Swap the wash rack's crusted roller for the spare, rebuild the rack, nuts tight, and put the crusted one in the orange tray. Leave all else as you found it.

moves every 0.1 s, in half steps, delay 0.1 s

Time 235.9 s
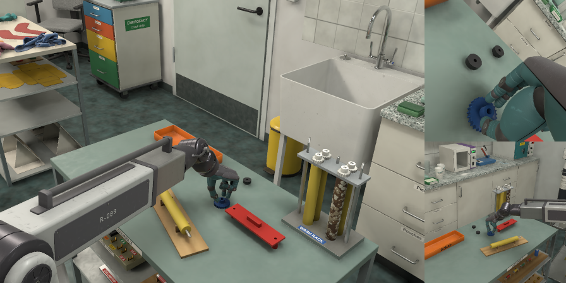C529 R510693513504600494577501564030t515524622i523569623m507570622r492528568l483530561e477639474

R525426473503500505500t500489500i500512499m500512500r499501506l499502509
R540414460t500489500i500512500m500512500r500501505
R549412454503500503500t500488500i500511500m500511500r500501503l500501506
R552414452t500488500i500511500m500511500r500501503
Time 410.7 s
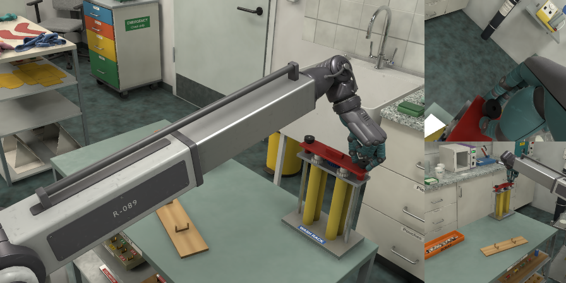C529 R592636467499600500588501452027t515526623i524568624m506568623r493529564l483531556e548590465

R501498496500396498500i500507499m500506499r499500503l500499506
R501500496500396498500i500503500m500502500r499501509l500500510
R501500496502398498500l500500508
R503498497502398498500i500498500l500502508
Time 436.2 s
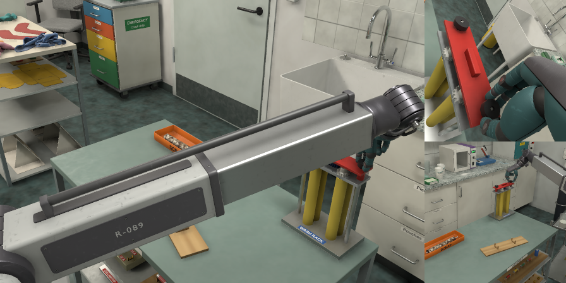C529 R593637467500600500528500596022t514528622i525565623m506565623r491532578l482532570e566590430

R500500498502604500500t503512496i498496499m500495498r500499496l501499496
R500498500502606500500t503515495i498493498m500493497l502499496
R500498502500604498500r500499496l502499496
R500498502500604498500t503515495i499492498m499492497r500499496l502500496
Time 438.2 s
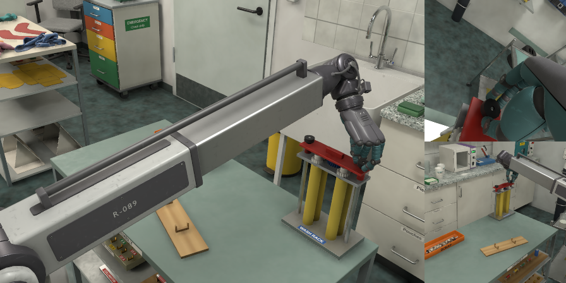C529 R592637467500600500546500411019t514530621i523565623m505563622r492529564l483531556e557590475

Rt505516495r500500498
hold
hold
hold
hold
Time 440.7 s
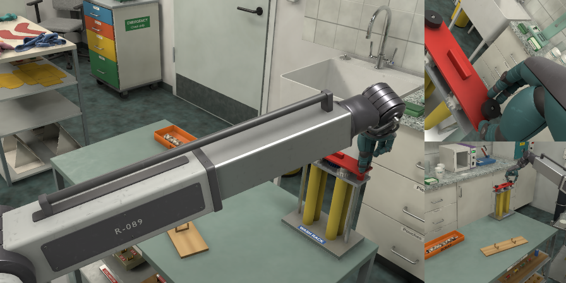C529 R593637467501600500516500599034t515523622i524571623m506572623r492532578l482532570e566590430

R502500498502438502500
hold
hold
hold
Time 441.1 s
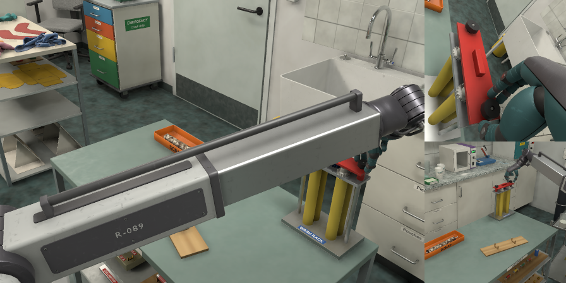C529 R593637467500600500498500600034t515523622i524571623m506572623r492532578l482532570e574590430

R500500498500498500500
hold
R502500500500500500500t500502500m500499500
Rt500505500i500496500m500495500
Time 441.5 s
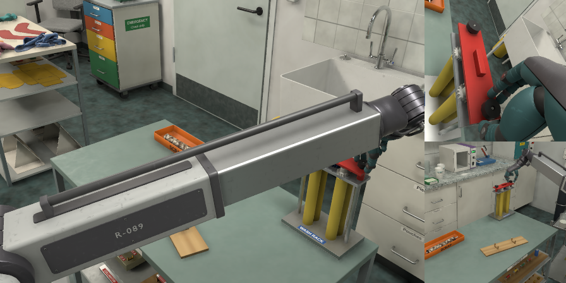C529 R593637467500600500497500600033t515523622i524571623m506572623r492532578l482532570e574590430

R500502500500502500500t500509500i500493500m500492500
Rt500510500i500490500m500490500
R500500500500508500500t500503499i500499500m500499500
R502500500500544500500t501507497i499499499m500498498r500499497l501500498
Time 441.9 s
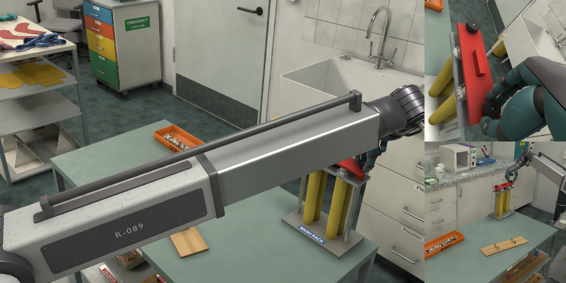C529 R593637467500600500500500600022t515529623i524566623m506566624r492532578l482532570e573590430

R502500498500582500500t502514495i499496499m500495497r500499496l501499496
R498500498502600500500t502515495i499494498r500499496
R498498500502604500500i499493498m500494498r500499496l501499496
R500498502502604500500i499492498r500499496l501499496
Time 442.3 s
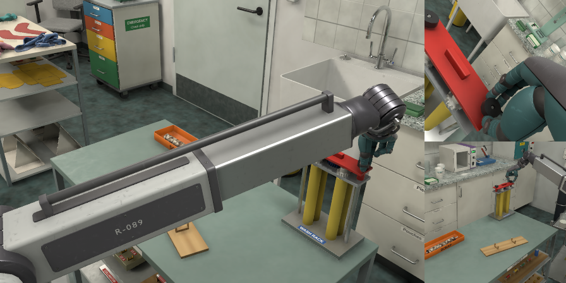C529 R593637466499600500562501578019t513531621i524566623m507565622r492530575l483531566e557591432

R500498502500602498500t504513496r500499496
R500498502500604498500r500499496l501500496
R502498502500604498500t505514496r500499496l501500496
R502498502500602500500
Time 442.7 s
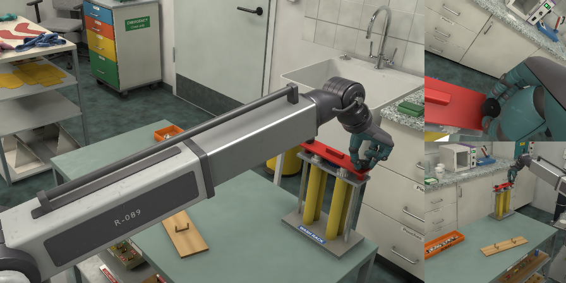C529 R592637466499600501600501504019t514531622i524565623m507564622r492529569l484531560e545591446

R502498502498604500500r500499496l500500497
R502498500498604500500
R504498501498604500500i499493499r500500496l500500498
R504500501500604500500
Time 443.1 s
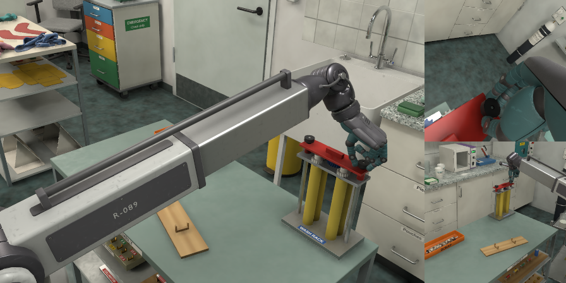C529 R592637467500600501575501434019t514530622i524565623m507564622r492528566l483531557e548591465

R504498499500598502500
R504498499498562502500t505515495r500500497
R506498499498524502500
R505498497
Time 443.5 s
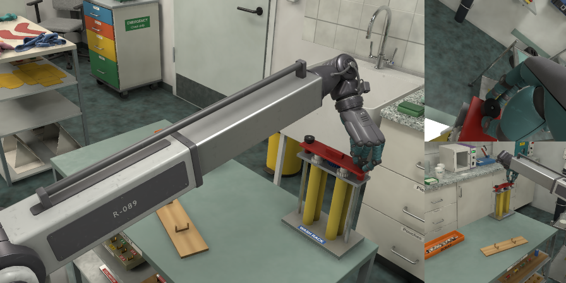C529 R592637467500600501546501411019t514530622i524565623m507564622r492528564l483531556e557590475

hold
hold
hold
Rt506515494
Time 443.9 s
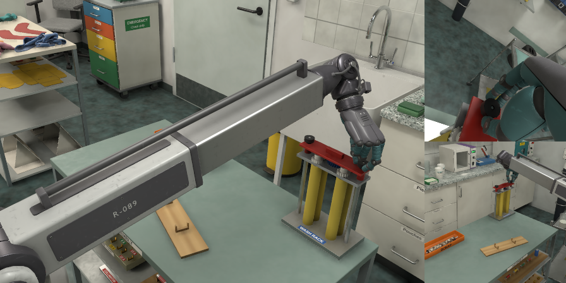C529 R592637467500600501546501411019t514530622i524565623m507564622r492528564l483531556e557590475

hold
hold
hold
hold
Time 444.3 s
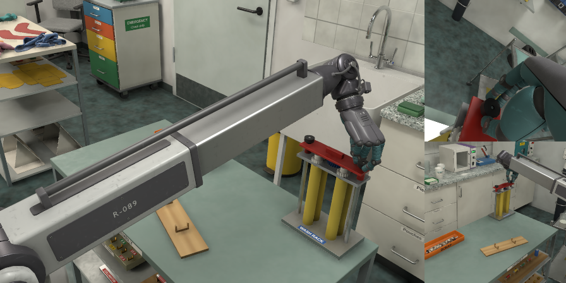C529 R592637467500600500546501411019t514530621i524565623m507564622r492528564l483531556e557590475

hold
hold
hold
hold
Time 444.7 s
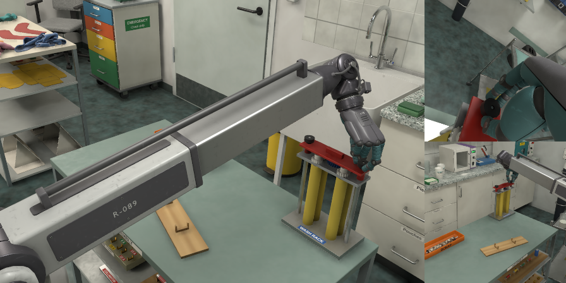C529 R592637467500600500546501411019t514530621i524565623m507563622r492528564l483531556e557590475

Rt506515495m499495499
Rt504509498i499496499m499497499r500500499
R504498499t500501500i500499500m501500500r500500499
R504498499500498500500t499500500i500501500m501501500r499500500
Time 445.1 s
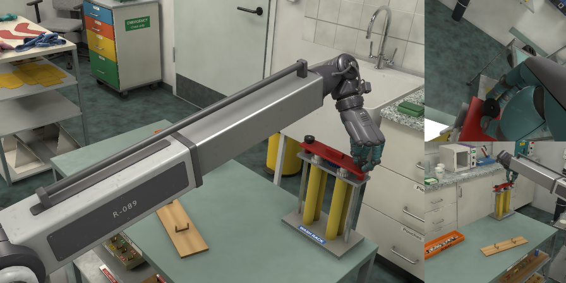C529 R592637467500600500546501411020t515529622i524566623m506563622r492528564l483531556e557590475

Rt500500499m501501500r499500500
R504498499500480500500t501500500i500501500m500501500r500500499
R502498498500440500500t501499500i500502500m500502500r501500500
R500498498500410498500t501496500i500505500m500505500
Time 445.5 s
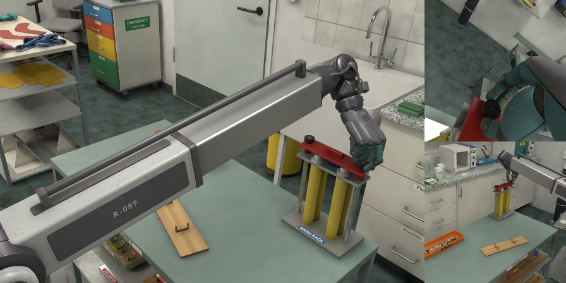C529 R592637467499600500570501428025t515527622i524568623m507567622r493528565l483531556e553590471

R500498498500398498500t501495500m500506500r500500504l500499504
R500500498500396498500t500496500r499502509l499500508
R500500498500396498500t500499500l499500506
R501500496500396498500r499501504l500502509
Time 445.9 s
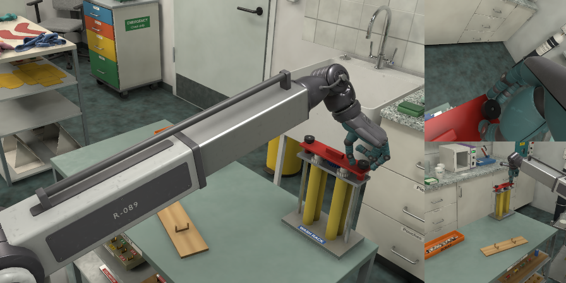C529 R592637467499600499599501487033t515523622i524572623m507572622r492530572l482530563e545590454

R501500496502396498500r499501505l500502507
R503500497502398500500r500501503l500501503
R502500498502398500500r500501503l500501502
R502500498502398500500l500501502
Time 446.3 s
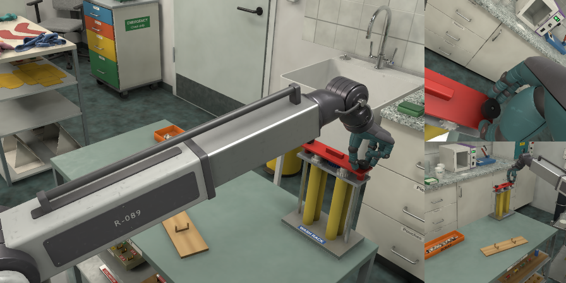C529 R592637467500600499575501567033t515524622i524572623m507572622r492531577l482532568e551591437

R502500498502398500500
R502502498502396500500
R504502499502394502500l500500501
R504500499502416502500l500500501
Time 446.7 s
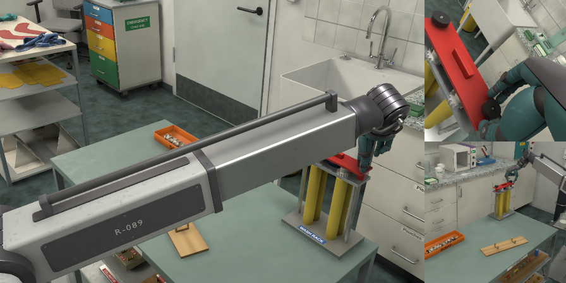C529 R592637467501600500517500599033t515524622i524572623m507572622r492531578l482532570e568590430

R502498498502456502500
hold
hold
hold
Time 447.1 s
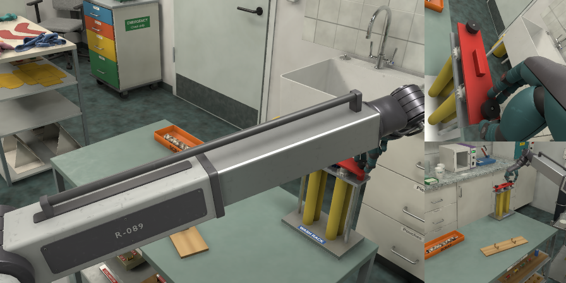C529 R593637467500600501498499600033t515524622i524572623m507572622r492531578l482532570e574590430

hold
hold
R502502500t500503500i500496500m500498500
Rt500506500i500493500m500494500
R500502500500502500500t500509500i500490499m500491500
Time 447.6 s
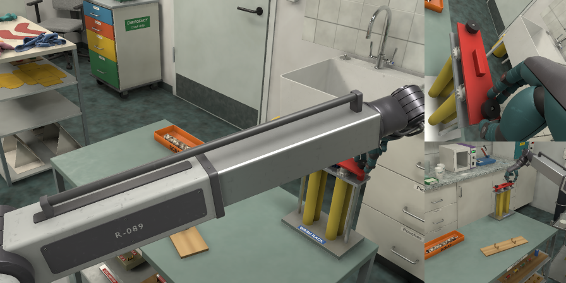C529 R593637467500600501498499600028t515526622i524568623m507570622r492531578l482532570e574590430

R500500500500508500500t500504500i500494499m500490500
R500500500500544500500t500499500i500499500m500496500
R500500498500582500500t501505498i499498500m499500499
R499500496500598500500t502513496i499495499m499498498r500499496l501500497
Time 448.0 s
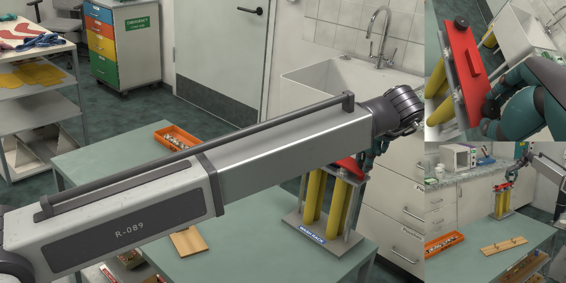C529 R593637467500600500529500596023t514528622i524565623m507565623r492531578l482532570e566591430

R500500498502602500500t502517494i499492498m499495497l502499496
R502498500502604498500t503515496i499491498m500494498r500499496
R502498500500604498500i498490498m500494498r500499496l502500496
R500498500500604498500r500499496l501499496
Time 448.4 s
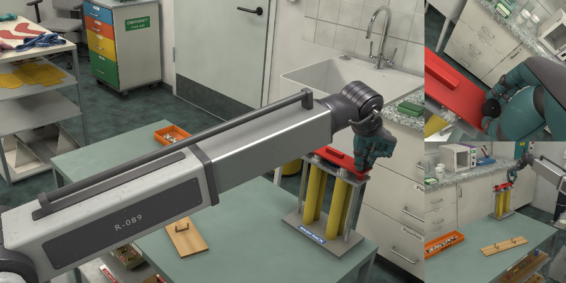C529 R593637467499600501587501549019t514530622i524565623m506564622r492530574l483531566e549591438

R502498500500602500500t504514495r500499496
R502498500500604500500r500499496l501499496
R502500500498604500500r500499496l501500496
R502500498498604500500
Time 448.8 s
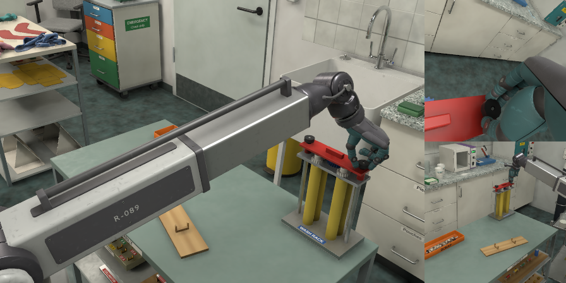C529 R592637467499600502597501476019t514530622i524564623m506564622r492529569l484530560e545591455

R502500498498604500500r500499496l500500498
R502500498498604502500
R502498498500598502500t504515495r500500496l500501498
R504498499500564502500
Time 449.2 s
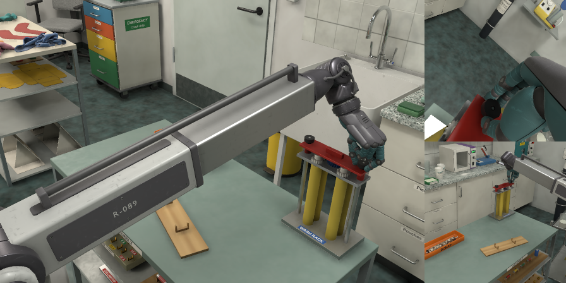C529 R592637467501600501550501413019t514530622i524564623m506564622r492528566l483531557e554590472

hold
R503498497
Rr500501498
hold
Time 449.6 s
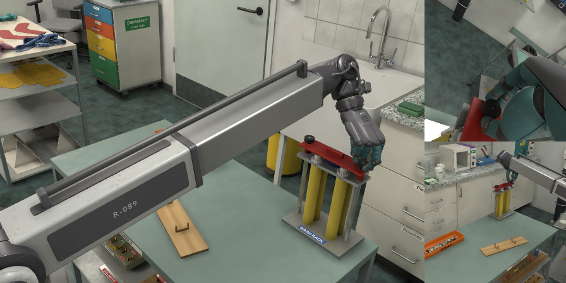C529 R592637467500600501546501411019t514530622i524564623m506564622r492528564l483531556e557590474

Rt504514496i499492498m500497499
Rt504515495i499491498m500496499
hold
Ri498491498
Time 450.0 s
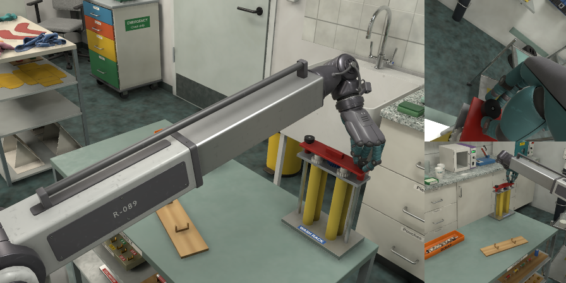C529 R592637467500600501546501411019t514529622i524564623m506564622r492529564l483531556e557590474

hold
hold
hold
hold
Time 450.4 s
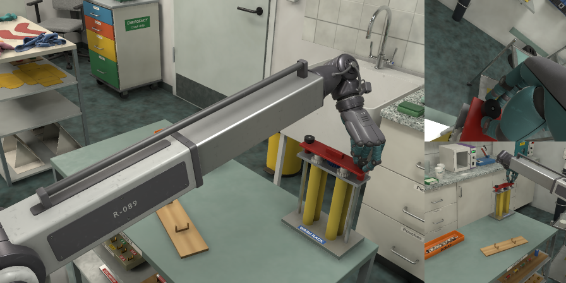C529 R592637467500600501546501411019t514529622i524564623m506564622r492529564l483531556e557590474

hold
hold
hold
R502498498t502509498i499495499m500498499
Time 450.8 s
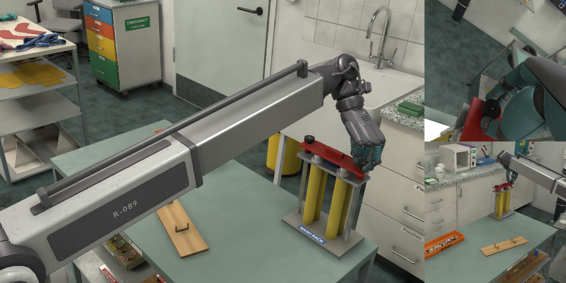C529 R592637467500600501546501411019t514529622i524564623m506564622r492529564l483531556e557590474

Rt500501500i500499500m500499500r500500499
R502498498500498500500t500499500i500501500m500501500r500500499
R502498498500492500500r499500500
R500498498500456500500t501500500i500501500m500501500r499500500
